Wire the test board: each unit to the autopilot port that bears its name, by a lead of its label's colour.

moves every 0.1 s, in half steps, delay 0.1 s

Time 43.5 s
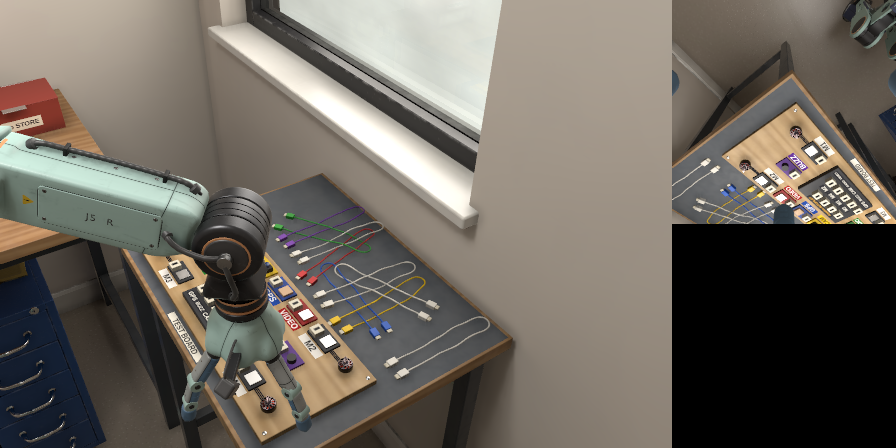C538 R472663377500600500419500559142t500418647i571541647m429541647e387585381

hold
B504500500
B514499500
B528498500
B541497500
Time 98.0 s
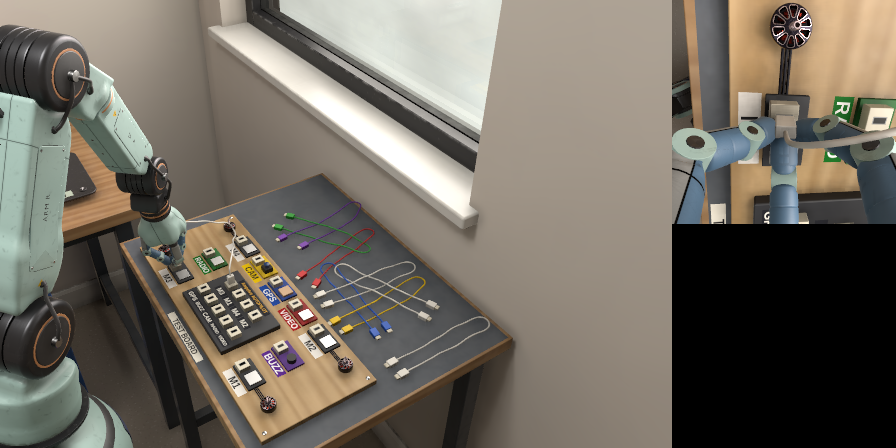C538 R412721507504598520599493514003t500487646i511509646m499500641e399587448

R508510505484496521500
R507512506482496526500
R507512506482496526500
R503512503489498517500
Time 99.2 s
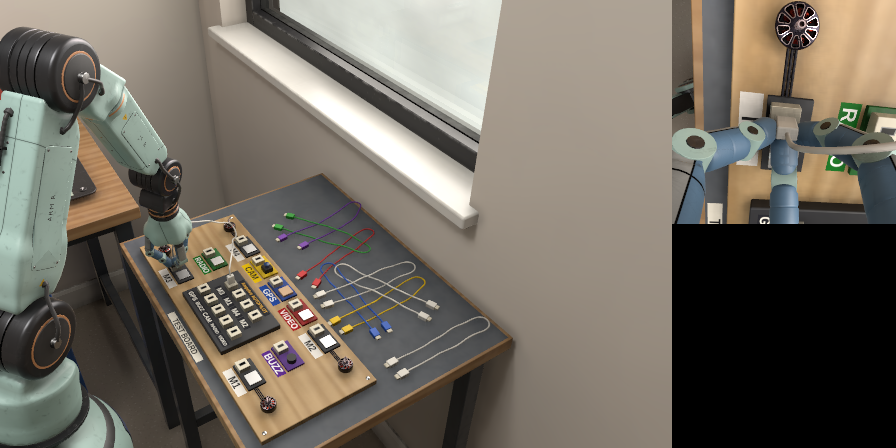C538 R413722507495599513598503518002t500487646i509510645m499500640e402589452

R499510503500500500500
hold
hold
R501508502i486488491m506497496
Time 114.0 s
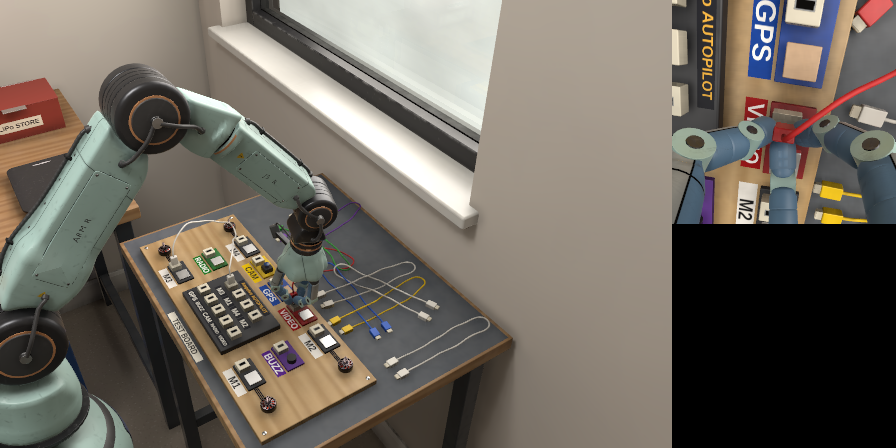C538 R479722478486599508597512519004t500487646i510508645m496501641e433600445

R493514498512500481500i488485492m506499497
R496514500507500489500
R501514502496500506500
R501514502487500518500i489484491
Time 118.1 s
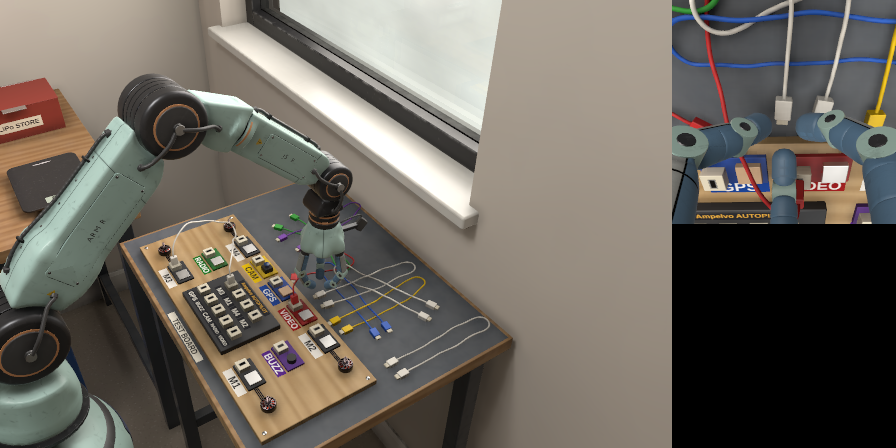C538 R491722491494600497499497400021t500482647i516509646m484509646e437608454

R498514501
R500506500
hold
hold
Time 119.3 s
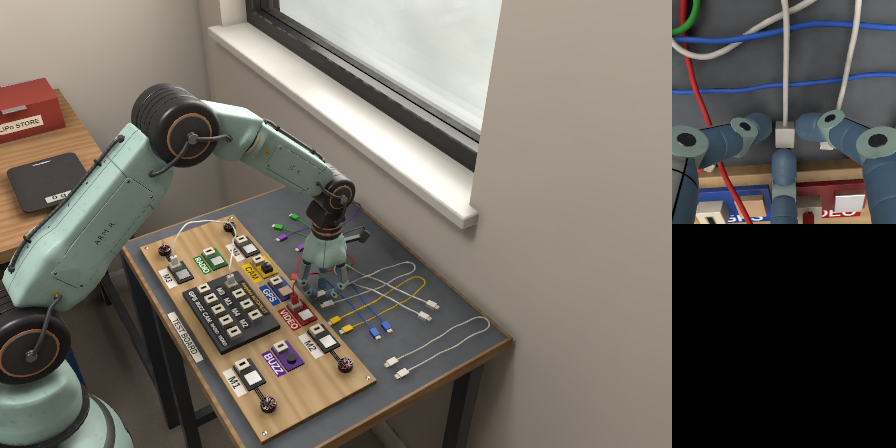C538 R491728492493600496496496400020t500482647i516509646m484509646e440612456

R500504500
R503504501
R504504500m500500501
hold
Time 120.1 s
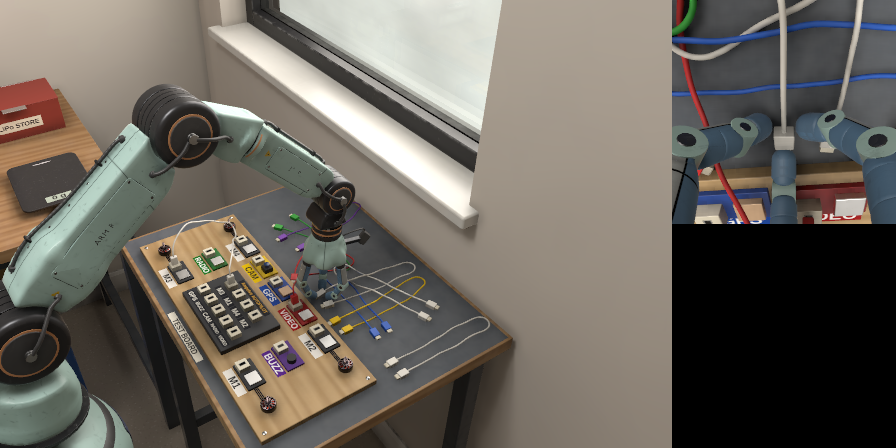C538 R491729492493600496496496400021t500482647i516509646m483509647e440612456

R501502502t500505500i496498500
Rt500503499i497498499m505497498
Rt500507496i491494495m511493495
Rt500511494i486491492m516490492
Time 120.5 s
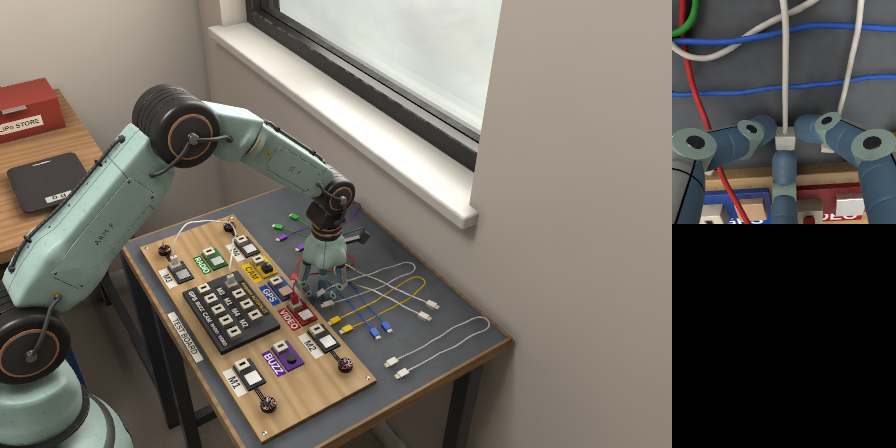C538 R492729492493600496496496400018t500485647i514509647m483510647e440612456

Rt500511494m516490491
Rt500511495i486491492
R500500500
R500492500
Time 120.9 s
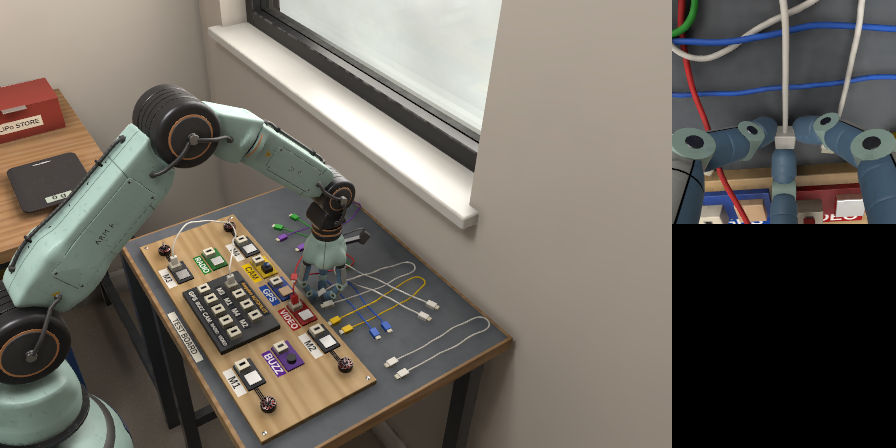C538 R492729492493600496496496400014t500487646i513508646m485509647e440612456

R500482500
R500472500
R500470500
R500476500
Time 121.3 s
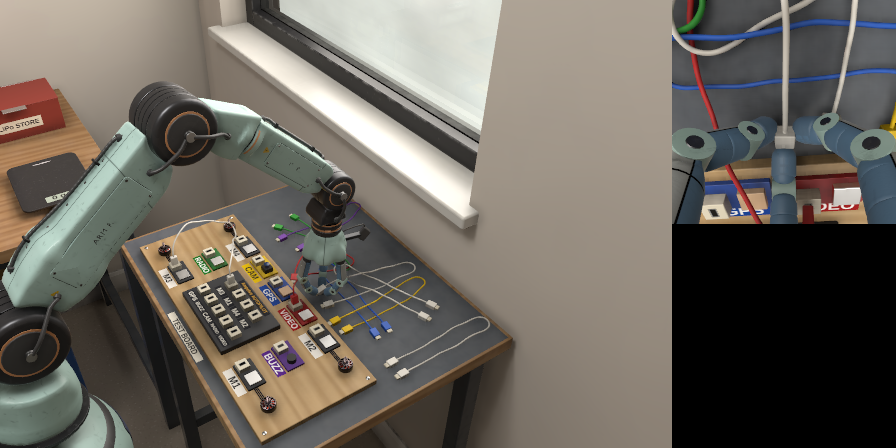C538 R491726492493600496496496400014t500487646i512508646m485508647e439610455

R500484500
R500492500
hold
hold
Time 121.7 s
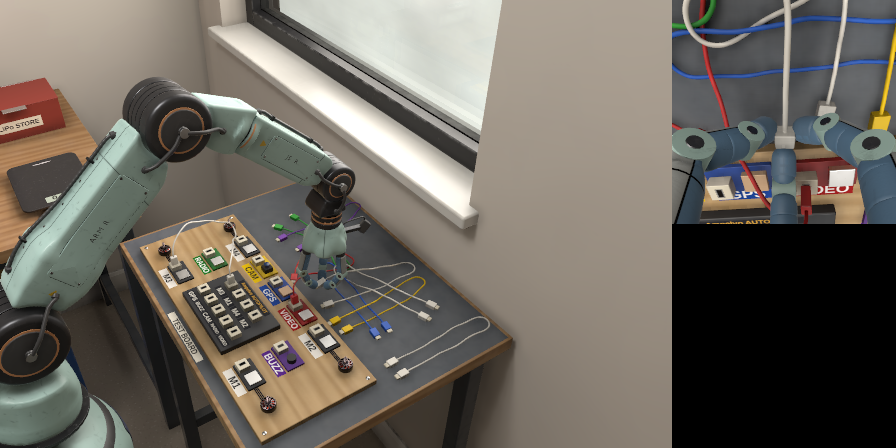C538 R491722492493600496496496400014t500487646i512508646m485508647e438609454

R496486501500498500500
R493470505502490499500
R485458512503474497500
R478450521504458494500
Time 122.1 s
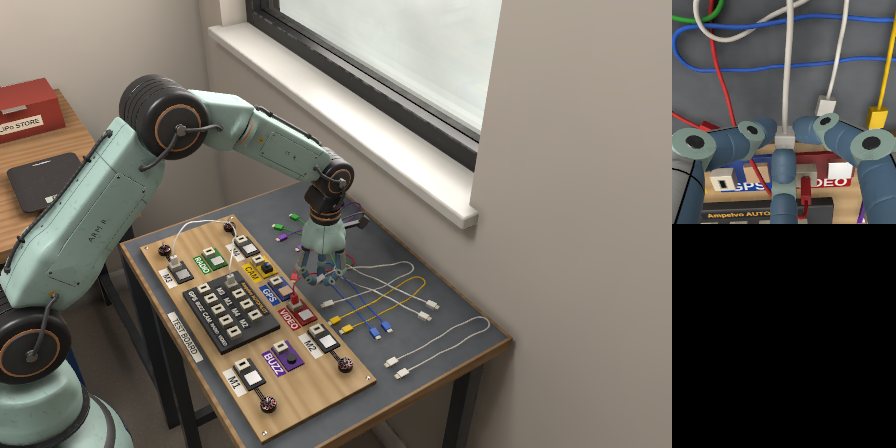C538 R491719492494600497499497400014t500487646i512508646m485508647e436607454

R468452529504448494500
R460456534505444496500
R457464538505444496500
R453470541504446499500
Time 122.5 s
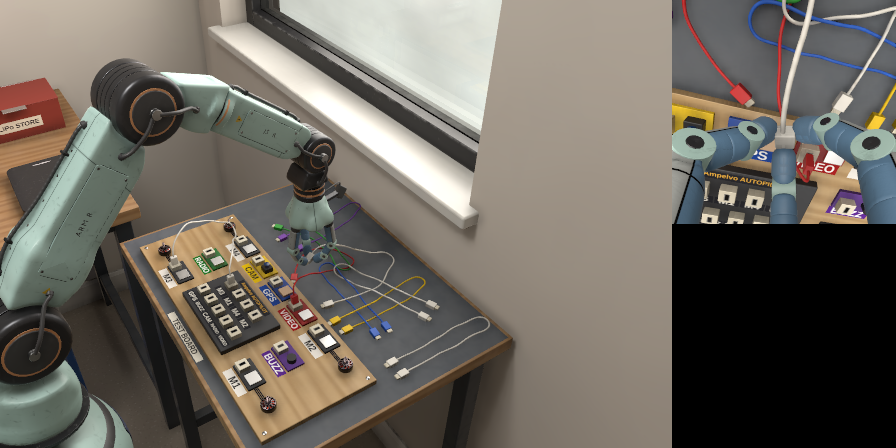C538 R483707499499600499541499409014t500487646i512508646m485508647e426599452

R450478544502446499500
R449484545500444500500
R449488545501444502500
R449494545501446502500
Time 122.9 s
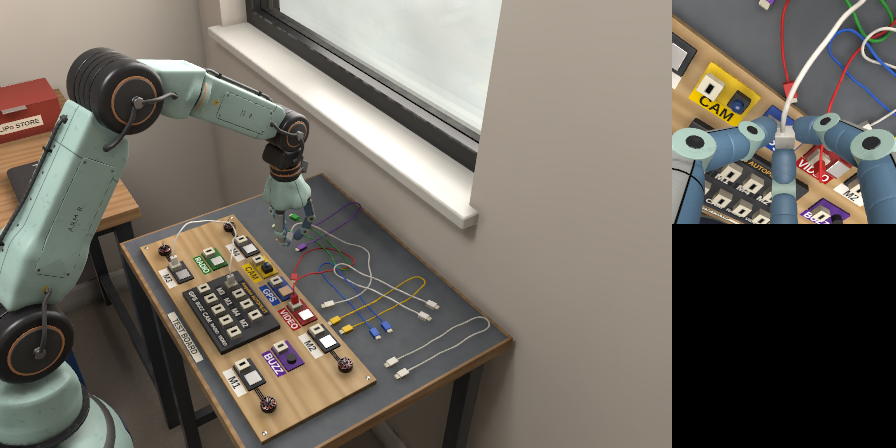C538 R473703508501600500571500430014t500487646i512508646m485508647e421597453

R449500545507446502500
R449506545513444501500
R450512544521444505500
R452518544524446508500
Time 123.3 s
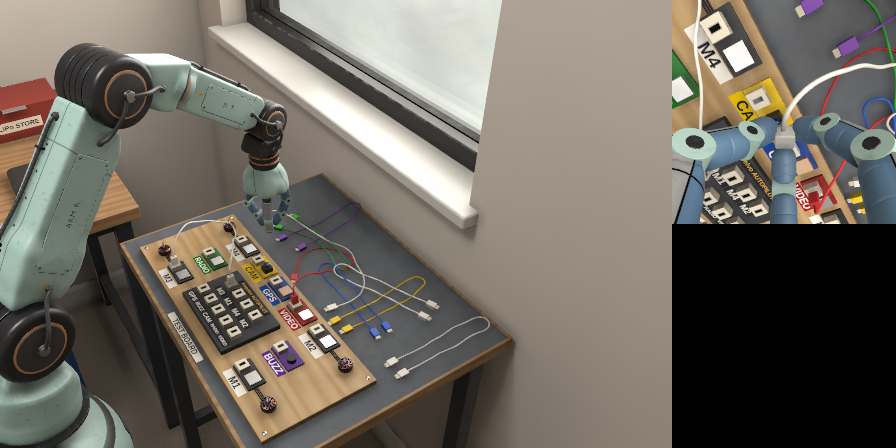C538 R462703518499600505594502465014t500487646i512508646m485508647e417596455

R458522537523452511500
R466524530521458509500
R474522523513476506500
R482518515
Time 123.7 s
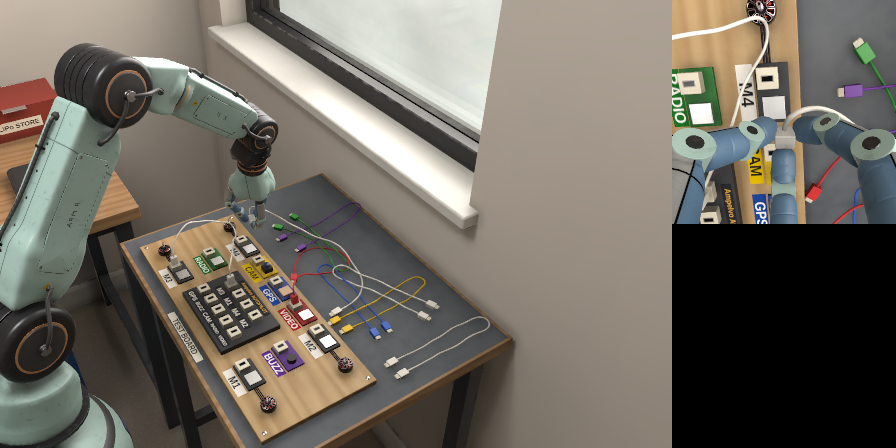C538 R452707526488598519599511503014t500487646i512508646m485508647e417597457

R490510508501498502500
hold
hold
R500500500
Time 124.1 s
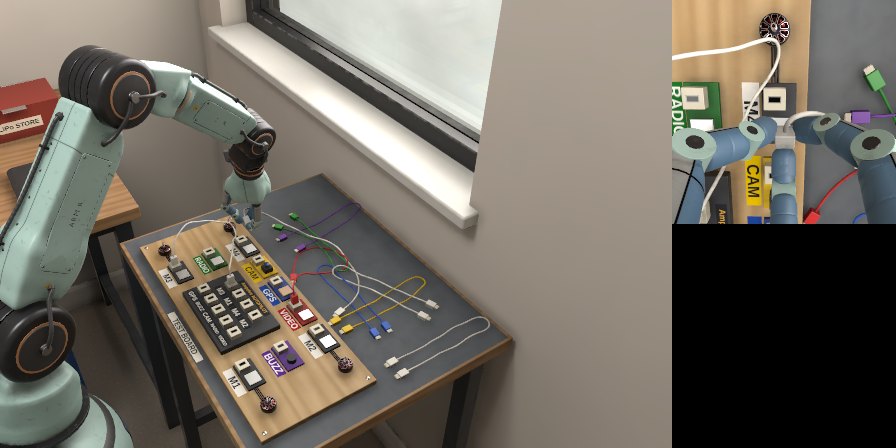C538 R449710528486597520599513507014t500487646i512508646m485508647e417598458

hold
hold
R492506507505500502500t500510495i487492493m515492492
R482514513508500505500
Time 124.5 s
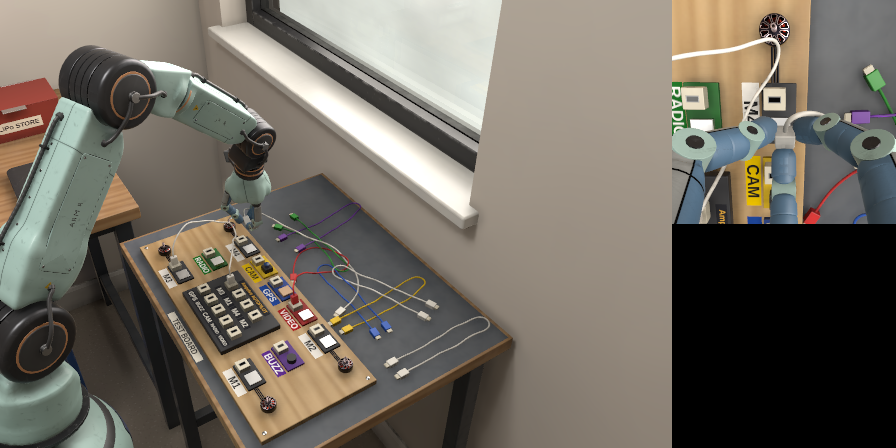C538 R449710529485597522599513507014t500487646i512508646m485508647e417598459

R475528518514502508500t500509496i488492494m514492493
R473540519517500511500m513492493
R482540513514500510500i489492494
R493532505511500507500m513493493
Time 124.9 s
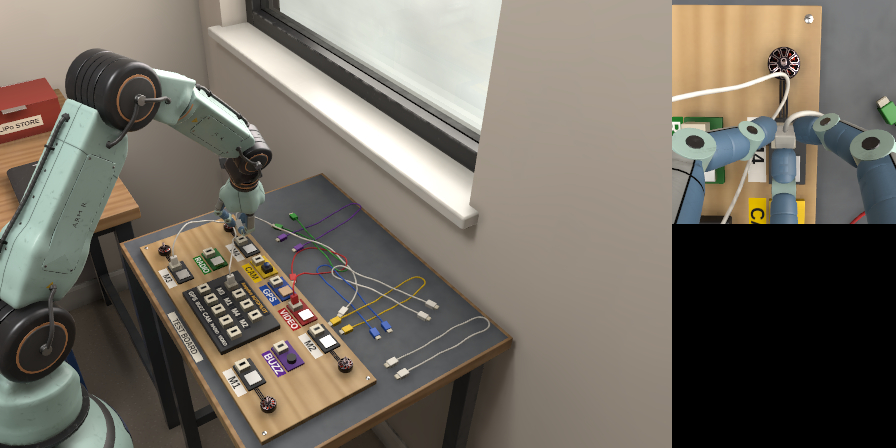C538 R444717533480593530598519509014t500486646i512508647m485508647e419600460

R498522501508500504500
R497516499
hold
hold
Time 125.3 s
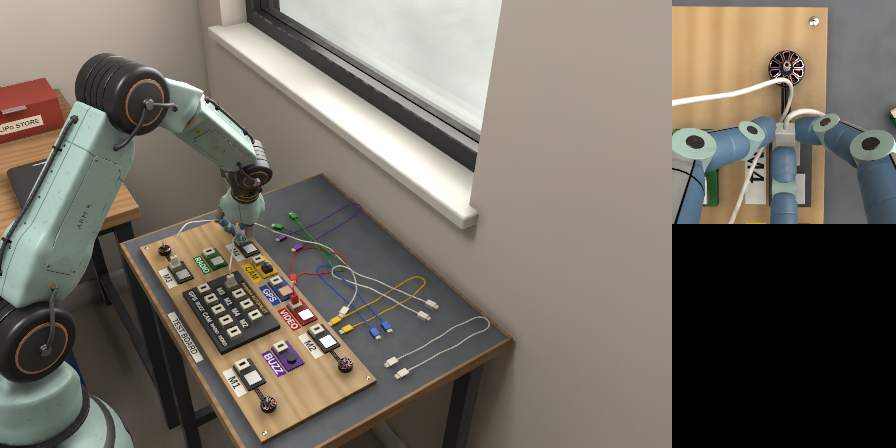C538 R443721533478591534597520509013t500486646i512508647m487508646e421603462

hold
R502504499t500508496i490493494m507496496
R503504497t500507497i491494495m504497498
R505504492i492494496m503498499
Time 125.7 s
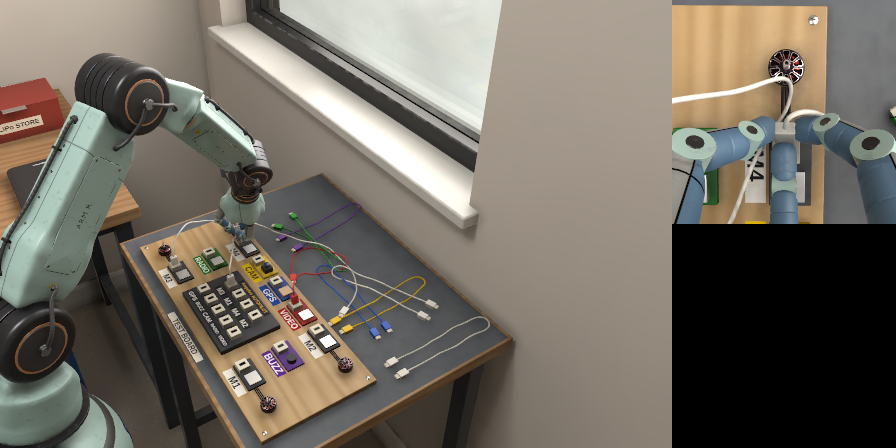C538 R443721533478591534597520509010t500486646i512508646m492505643e421602462

R505504492t500506497i493495496
R504502492493500494500
R504500494487498488500m501500500
R503498497486498486500t500506498
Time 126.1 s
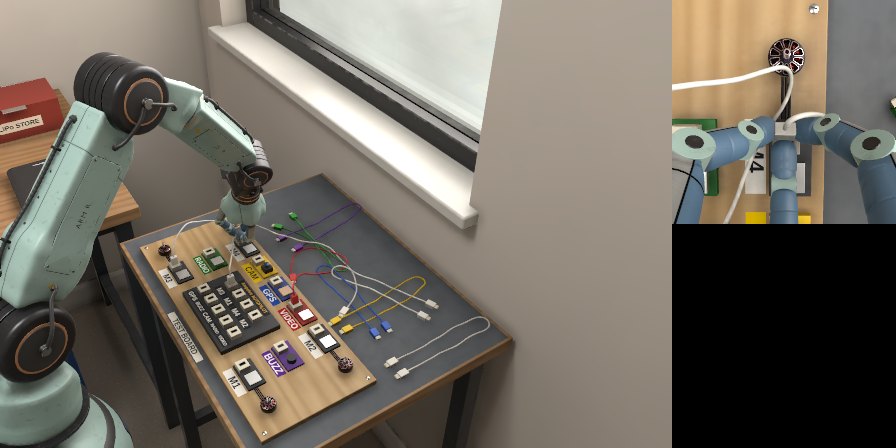C538 R444721531480593532598518509009t500486646i512509646m493504643e421602461

R501496497488498485500t500504498i495495497m499500500
R500496496488500485500t500504499i496496498m499501501
R500496496486500486500i497496498m498501501
R501498497486498486500
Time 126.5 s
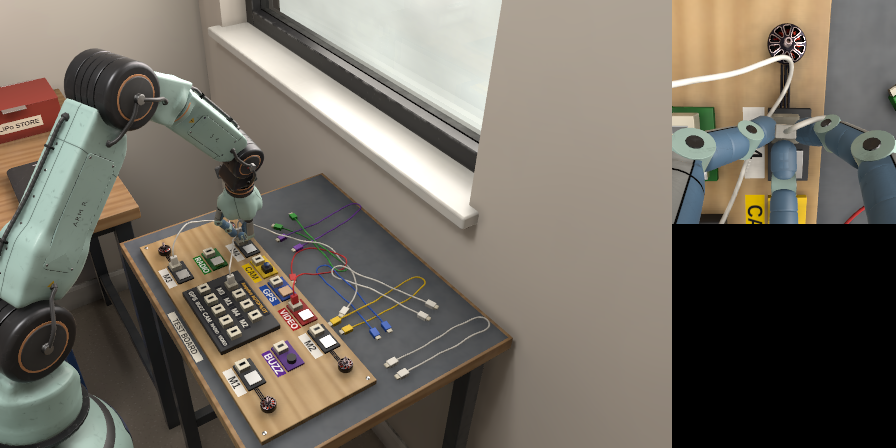C538 R445721530490597523599508508010t500486647i512509646m492505644e417601462

R501498497486498486500
Ri496495498
R500500500497500497500
hold
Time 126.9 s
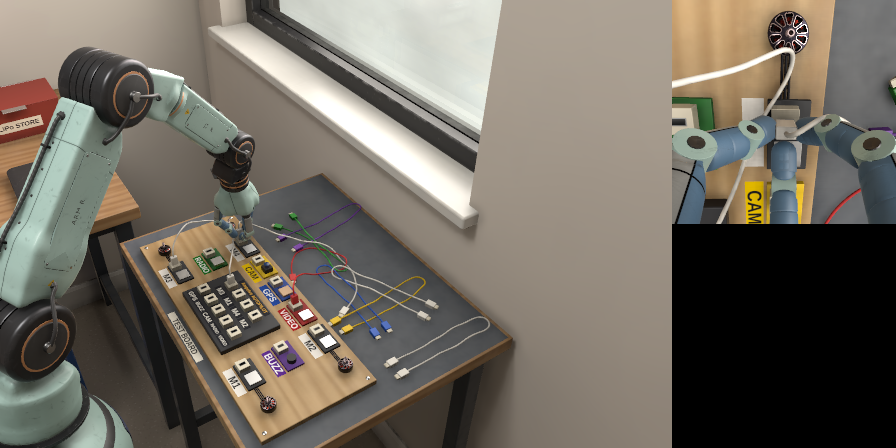C538 R445720530497599515600501509010t500486647i512509647m491505645e415601463

hold
R501500497500498500500t500505498i495495497m502499500
R503500497500494500500t500507497i492493496m504498498
hold
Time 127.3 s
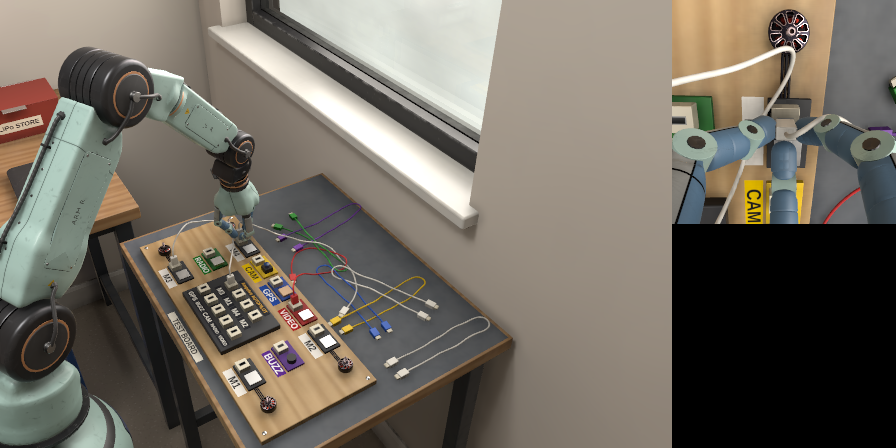C538 R445720529498599515599501510010t500486647i512509647m492505645e415601463

R501502497499498503500m503498498
R501504497499494503500t500508496
R500508500501490497500i492492495m502499499
R497510499508492486500t500509496i490491494m503498499
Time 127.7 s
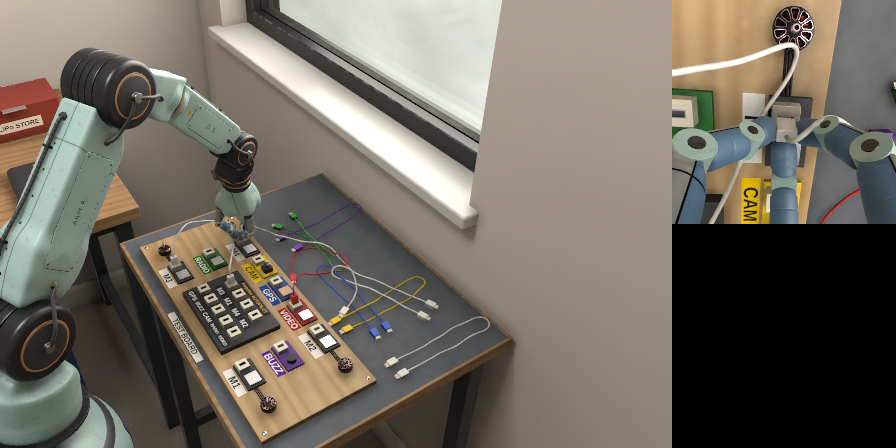C538 R446721529496599515599502515006t500487646i511510647m495503642e416601463

R495510498511492479500t500510495i488489492m504497497
R495508498508494486500t500511495i487488492m506497497
R498508501503496497500t500513494i486487490m507496495
R503508501493496509500t500514493i485486489m508495494
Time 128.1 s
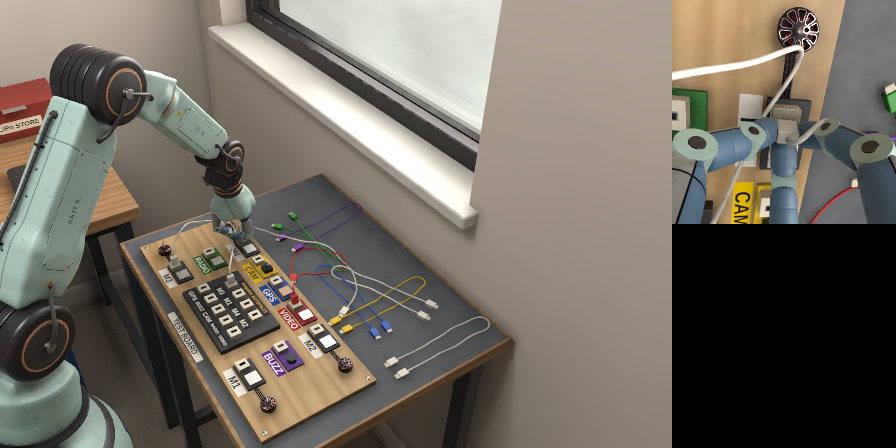C538 R445722529505598521598491520004t500488646i509511646m496502642e413599462

R505508502484496521500
R506508504483496528500m508496495
R506510504483496528500
R503510501489498517500
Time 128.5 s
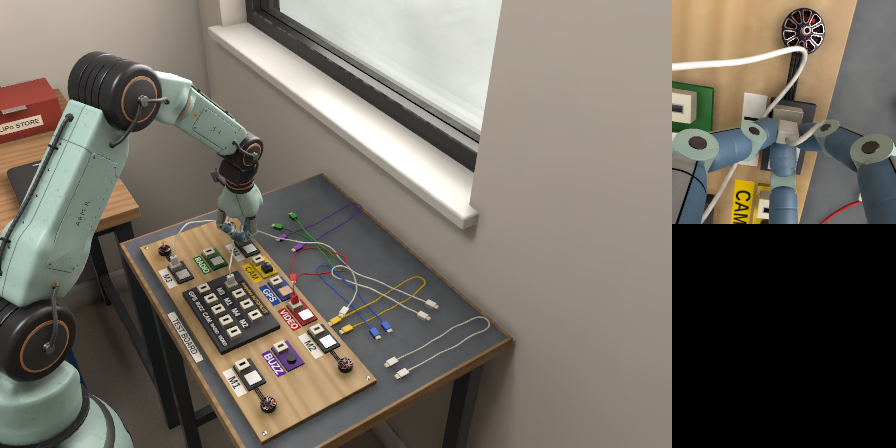C538 R446722529489599511597508523004t500488646i508511645m496501642e417603465

R500510500497500503500
R497508497507500489500
R494510496511500479500
R495510498512500481500
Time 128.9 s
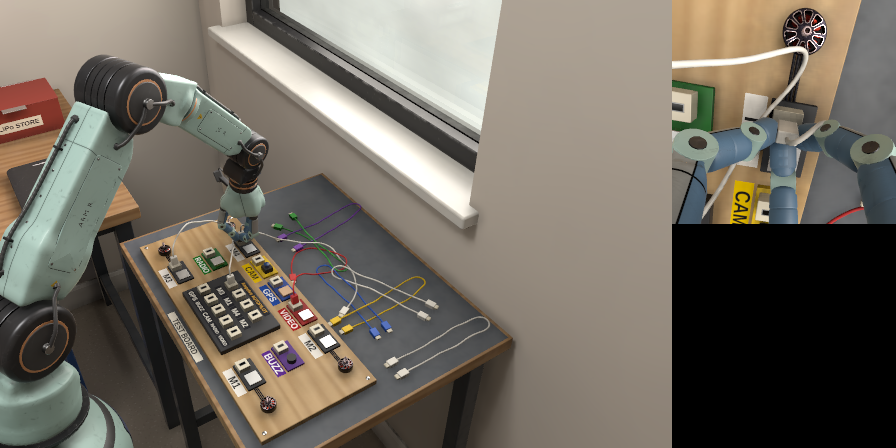C538 R446723529490599512597507523003t500488646i508511645m497501642e419605466

R497510499507500489500
R500510500495500504500
R503512501487500518500
R502512499492500512500
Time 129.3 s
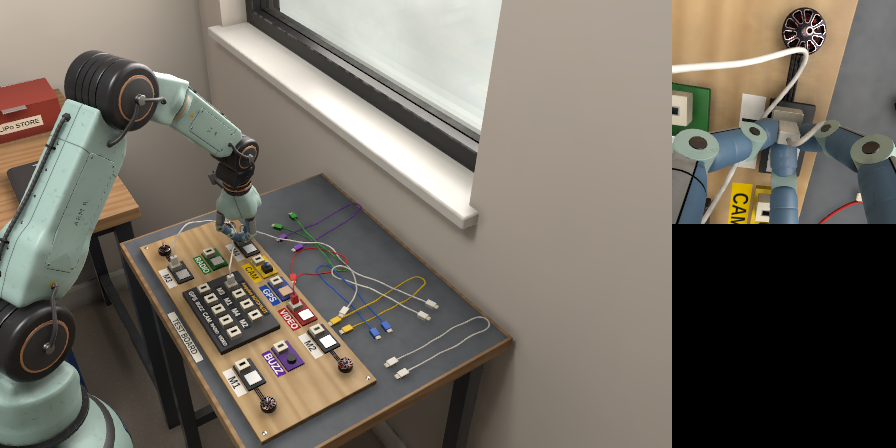C538 R446723529494599513597503523003t500488646i508511645m497502641e417602465

R500510500500500500500
R497510499
hold
hold
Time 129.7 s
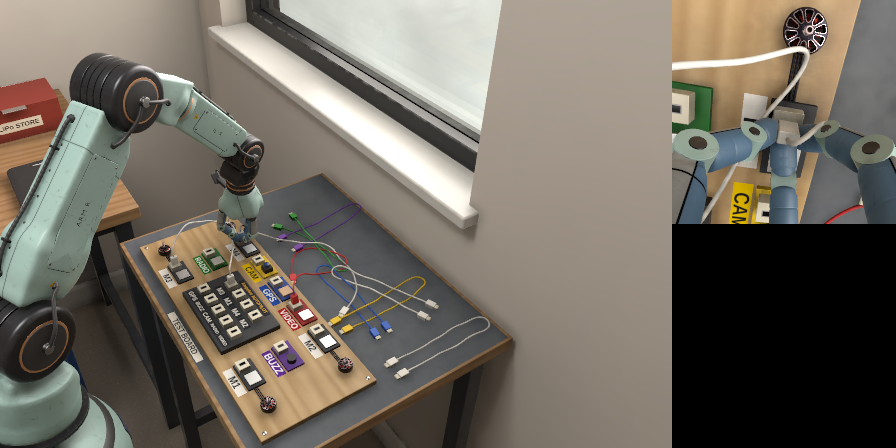C538 R446723529491599512597505523003t500488646i508511645m497501641e418604466

R498508501t500512494i487489492m505497497
R498504501t500504497i495493497m498501501
R500504500t500496500i505496501m490506505
R500502500t500493501i508498502m487508506
R497498499t500494501i508500501m489507504
R498492501i508499501
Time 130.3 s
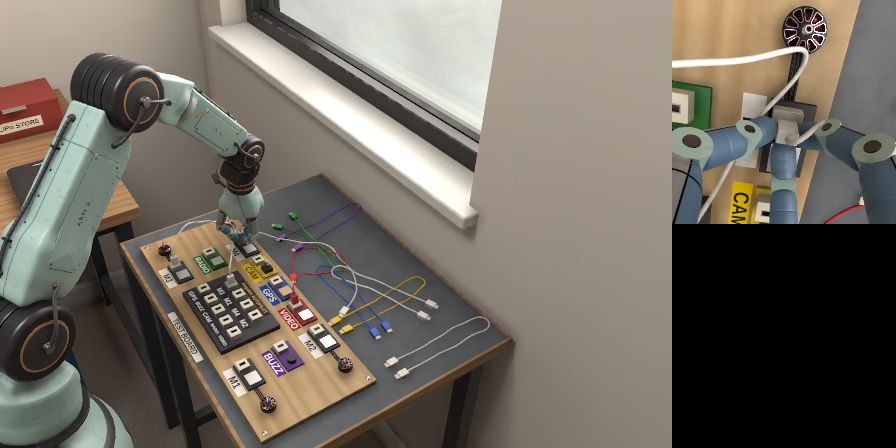C538 R446723529491599512597506523016t500483646i512511646m487507646e418604465

R498482501t500499500i506497500m498501500
R500472500i505496500
R501462497i503497500
R505454496
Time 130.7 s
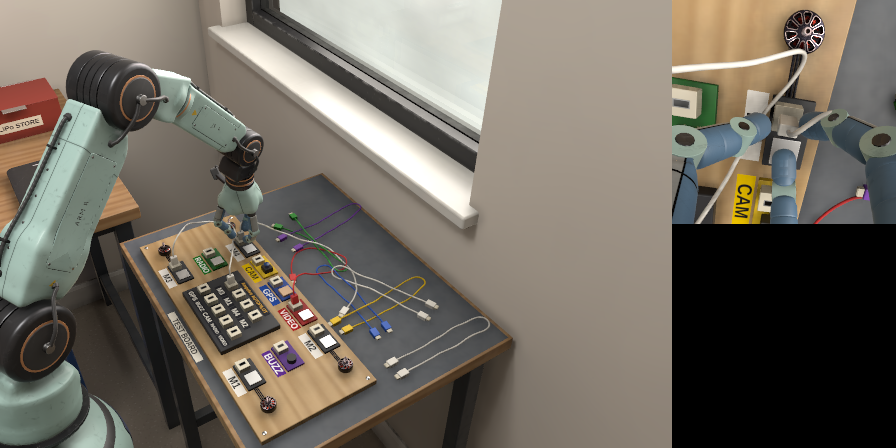C538 R446719529491599512597506523023t500481647i518510647m484509646e417602464

R516444492i501499501
R533438481i500499500
R561448464497498499500i497501500
R585462453496496495500
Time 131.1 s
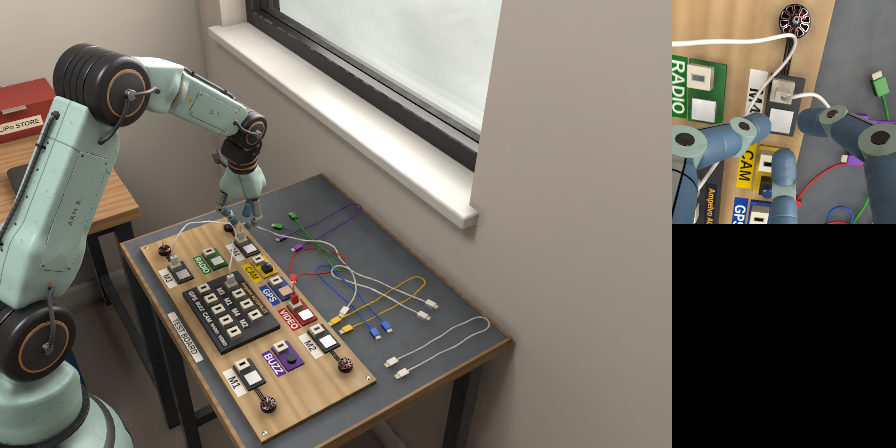C538 R451706526492599512597505523023t500481647i519508647m484509646e416597457

R598480448494494496500
R601490445494494496500
R601498445493496494500
R601500445493494494500
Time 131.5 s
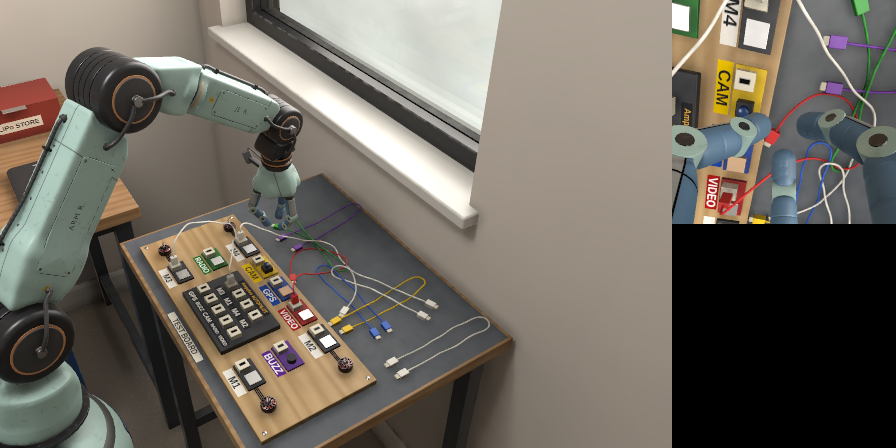C538 R470702516494599509596504527022t500481647i516509647m484509646e422598454

R602504442493494494500
R603504444493496494500
R601506445493494494500
R601508445493494494500
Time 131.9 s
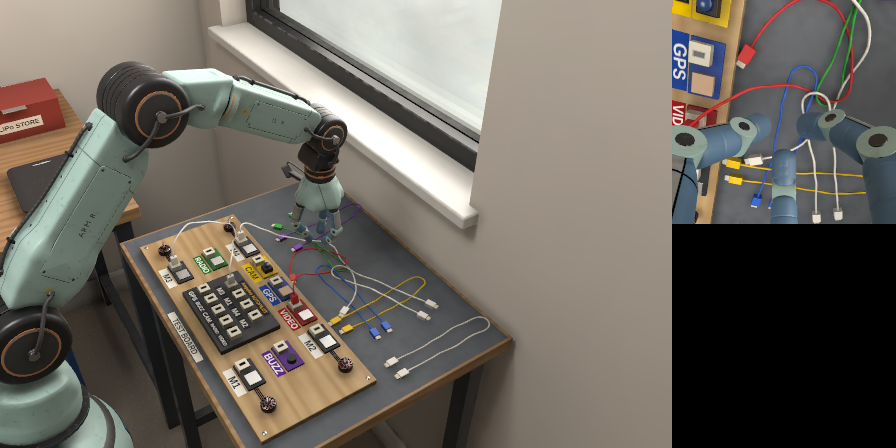C538 R493702503497600504595501530022t500481647i516509647m484509646e432603453

R601512445495494493500
R599516446495494493500
R599520446495496493500
R597528446495496493500
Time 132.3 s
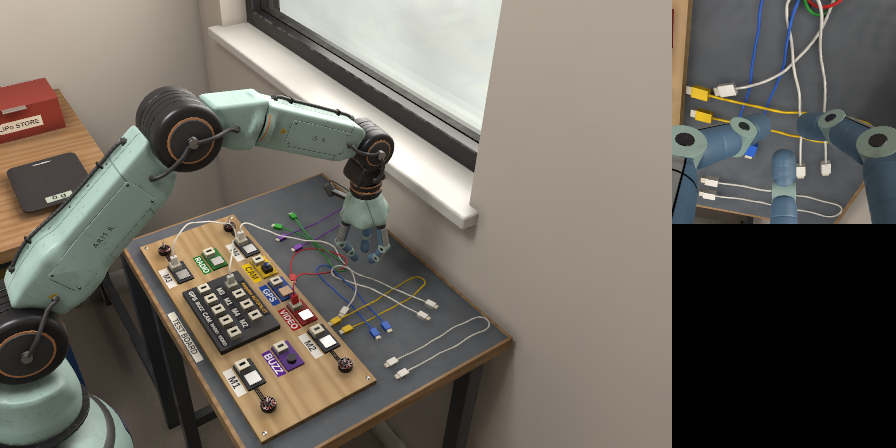C538 R516704491501600500594499535022t500481647i516509647m484509646e444612451

R594540448493494494500
R589552452493494494500
R568562464
R546566474499498496500
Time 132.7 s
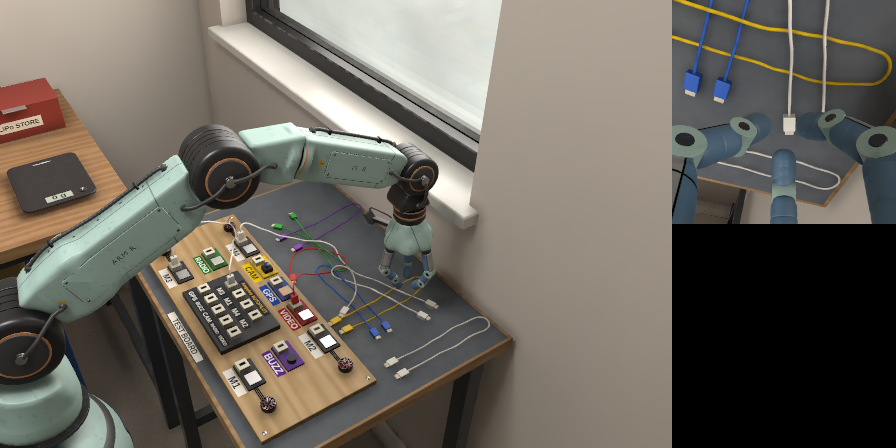C538 R536713480505600496592497539022t500481647i516509647m484509646e457627448

R525552486
R509534496
R500518500
R498506501
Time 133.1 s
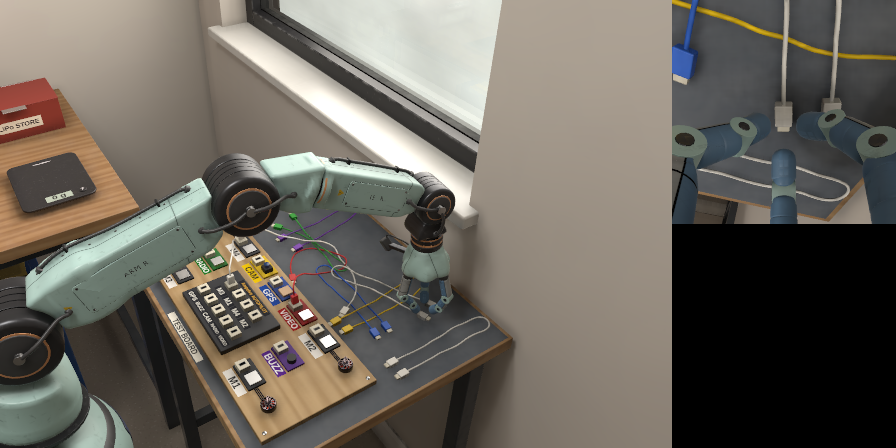C538 R543724476506600495592496540022t500481647i516509647m484509646e462637448

hold
hold
R494508502
R491516504
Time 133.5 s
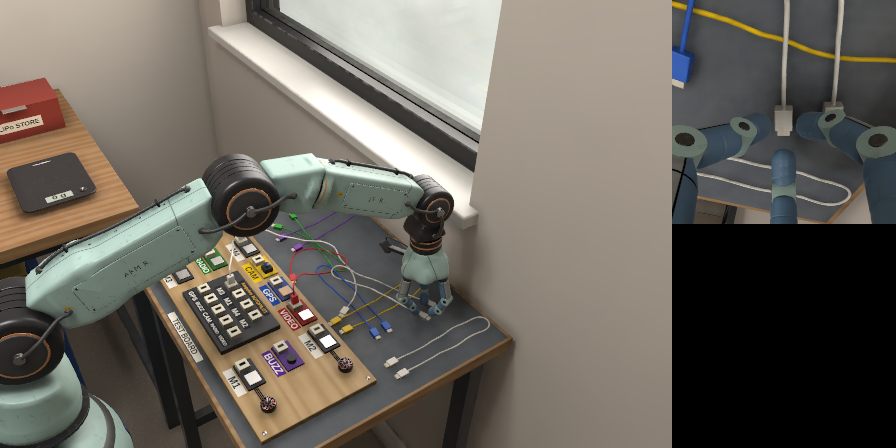C538 R543725476506600495592496540022t500481647i516509647m484509646e462637448

R493518503
R498514501
R501510497
R505504496
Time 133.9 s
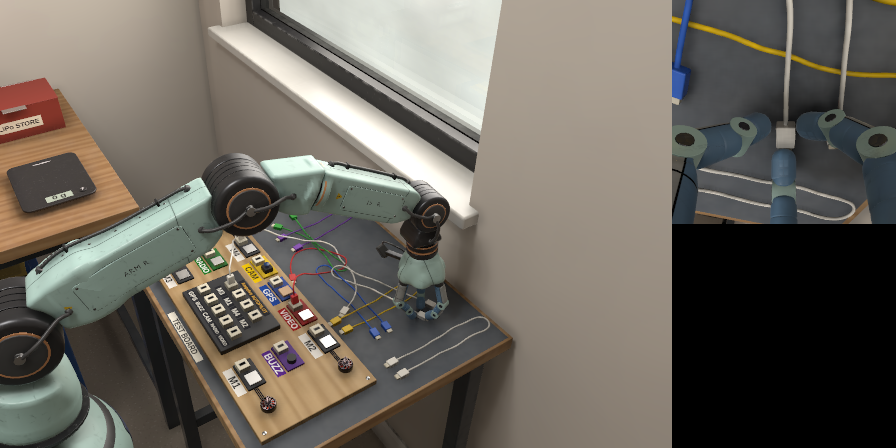C538 R542728476506600495592496540022t500481647i516509647m484509646e462637448

R505504496
R503504497
R500504500
R496504501m500500501
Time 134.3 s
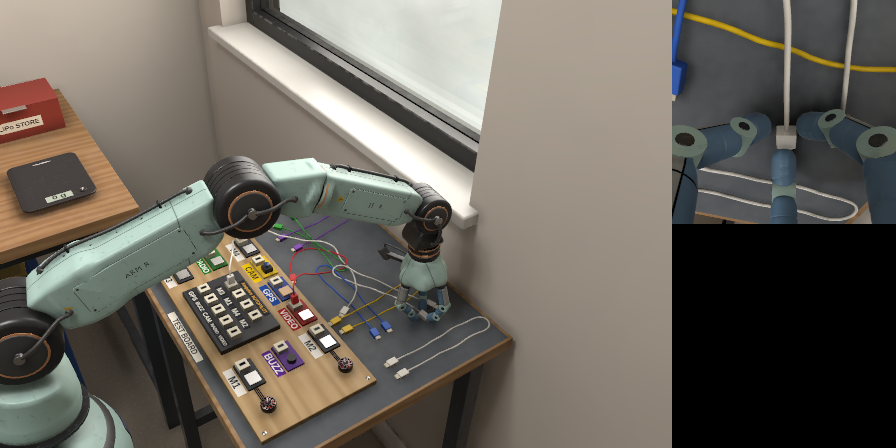C538 R543729476506600495592496540021t500481647i516509647m484509646e462638448

hold
hold
R501504502
hold
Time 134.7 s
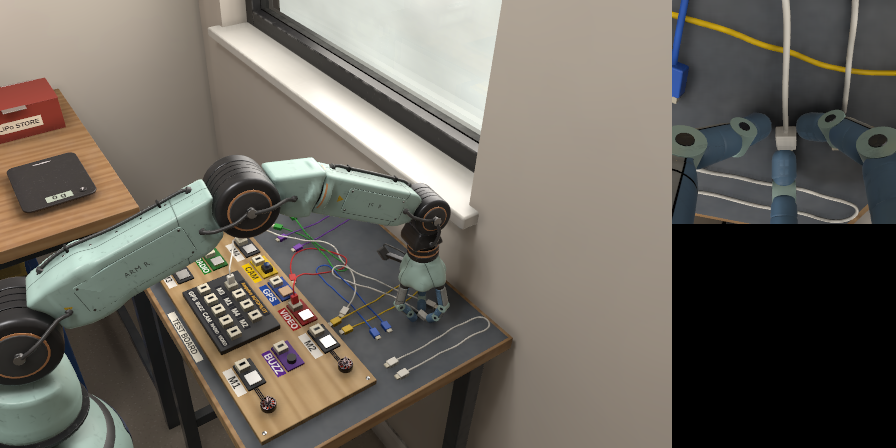C538 R542729476506600495592496540022t500481646i516509647m484510647e462638448

hold
Rt500505500i496498500m501499499
R500502500
Rt500505500i496498500
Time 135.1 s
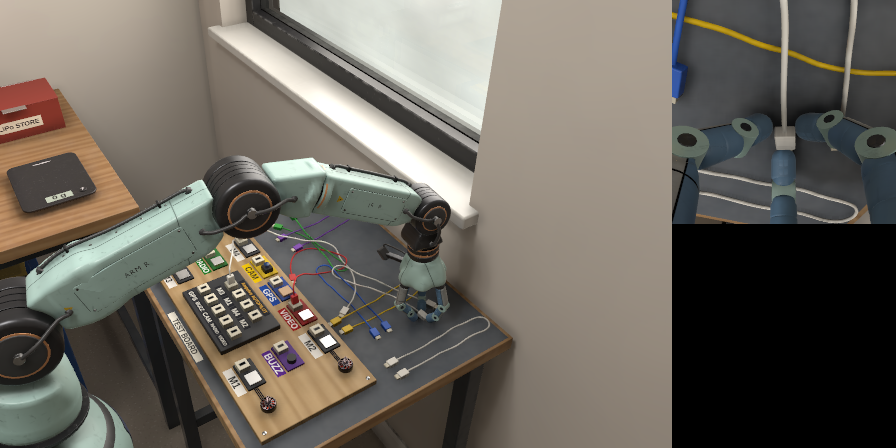C538 R542729476506600495592496540019t500484647i515508647m484509647e462638448

Rt500501499i498498499m504498499
Rt500505497i492495496m509495496
Rt500509495i487492492m514493493
Rt500510495i486492492m515492492
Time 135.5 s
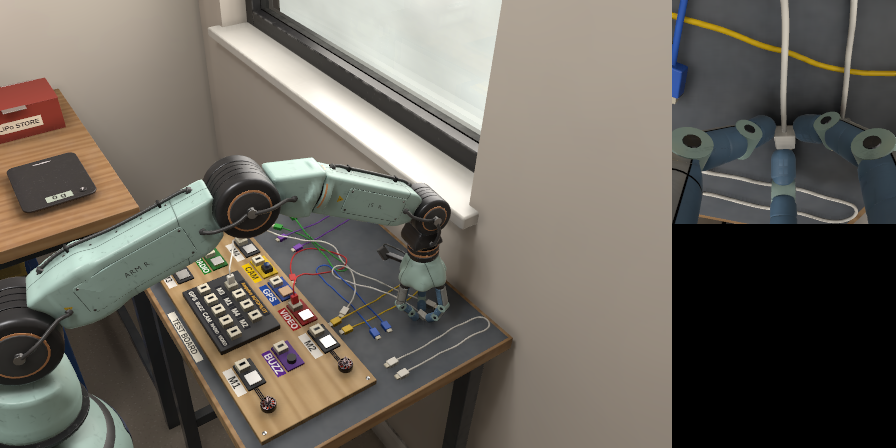C538 R542729476506600495592496540016t500485646i513508647m484508646e462638448

hold
Ri488492493m513493493
R499494498
R499486498m508496497
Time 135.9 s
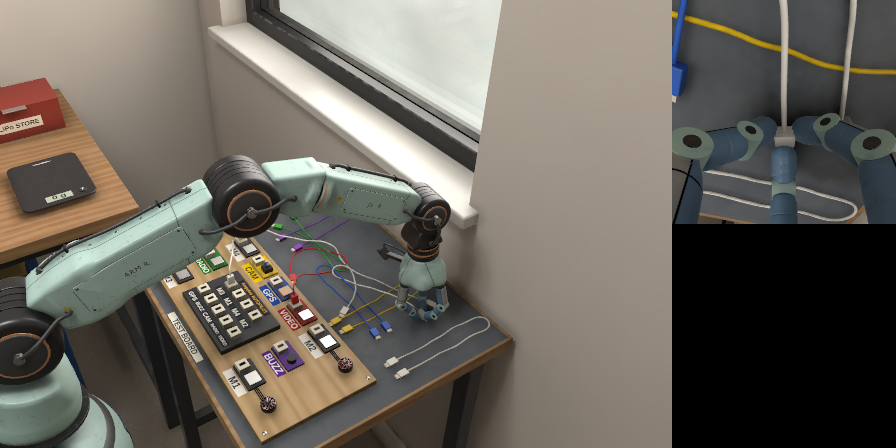C538 R542729476507600495592496540011t500486646i512508646m489506644e462638448

R500476500
R500470500
R500474500i488490493
R500482500
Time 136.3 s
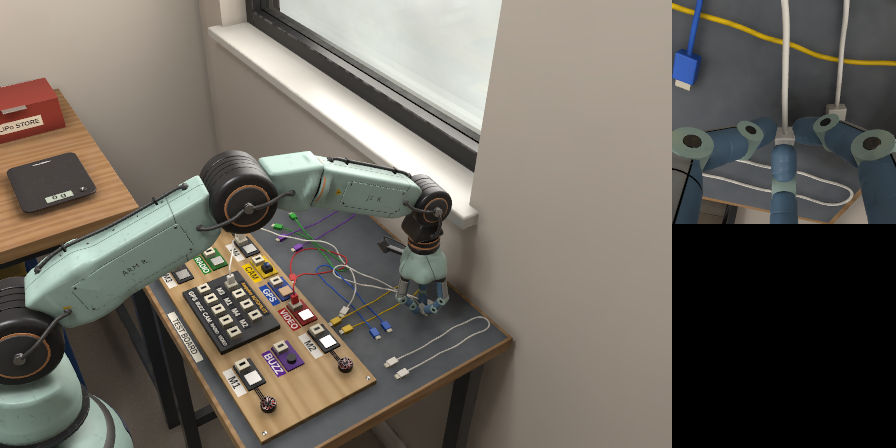C538 R542724476506600495592496540011t500486645i512508646m490506645e461636448

hold
Ri489489492m506497496
hold
hold
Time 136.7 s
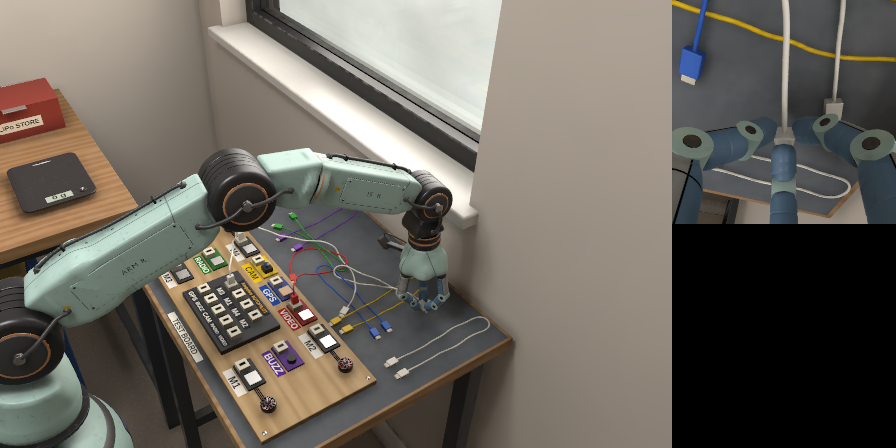C538 R542722476506600495592496540011t500486646i512508646m489506645e461635447

R496484500
R487466499501502502500
R467446497504506505500i490488492m506497497
R445434495507510508500
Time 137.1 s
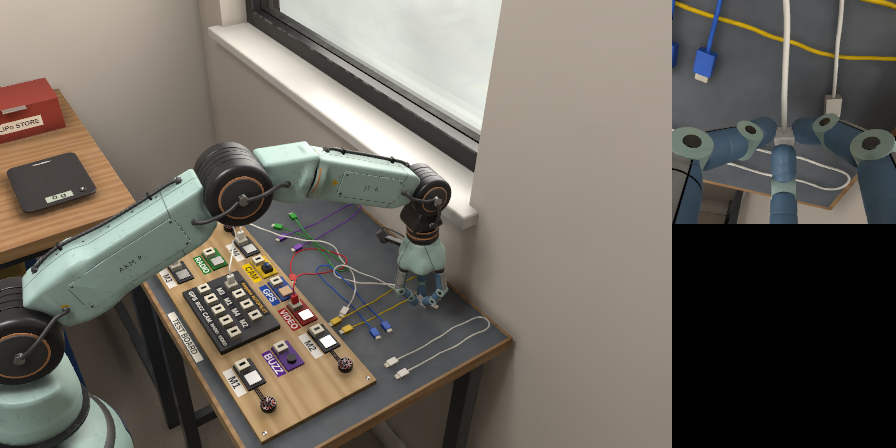C538 R540717475505600496592497538011t500486646i512508646m489506644e460632447

R424436490507512508500
R408446490508514510500
R400460491509514512500t501510495m505498498
R396470490509514512500
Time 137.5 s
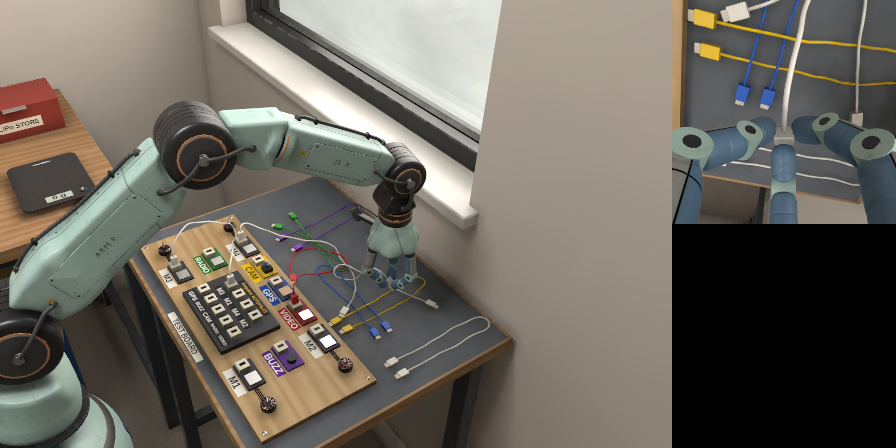C538 R522704474499600502596500529011t500486646i512507646m489506644e449613444

R393480489509514512500
R391486488511514511500
R391494490510512509500t501510495i490487492m504498498
R391502490508512510500
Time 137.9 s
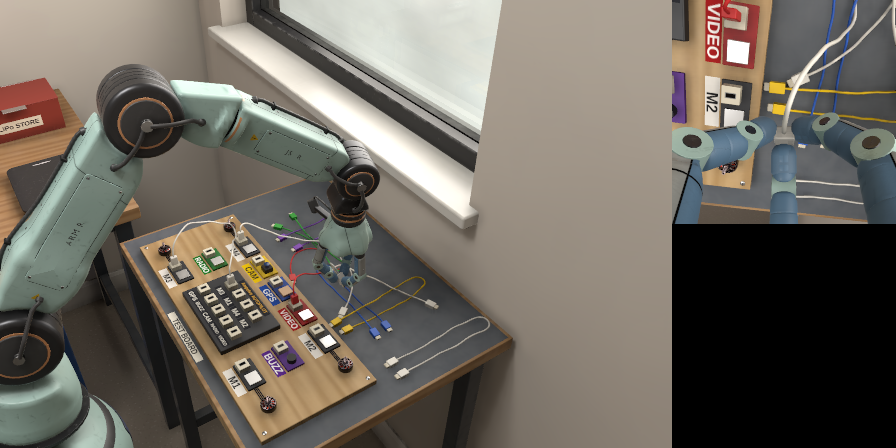C538 R499700471493599510598505520011t500486646i512507646m490506645e434597439

R391510490511514511500
R395518488510514509500
R406524488507512508500t501510495m503498499
R424526492507508506500
